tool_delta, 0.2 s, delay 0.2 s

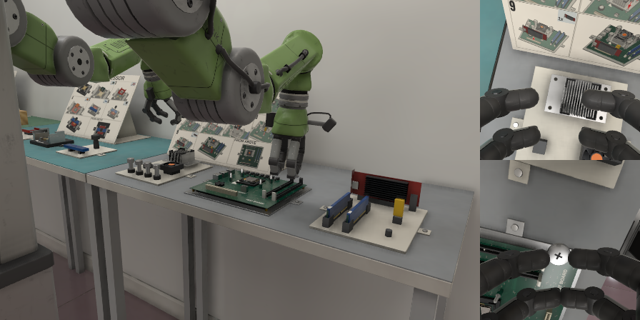R 101 231 757, -6 100 2, -32 0 -95, 14, tips 18 -15 131, 18 14 130, -18 6 129, -18 -6 129. L -214 171 1127, 18 90 39, 91 0 -42, 33, tips 18 24 131, 18 -25 131, -18 -24 131, -18 24 131. Base. Camera 1192, 0 25 97, 100 -1 0

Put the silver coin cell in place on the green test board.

R384456507500499484486t500504498i500494497m500496498r500504498 L500500500500500500501t500500500i500500500m500501500r500499500 B500500500
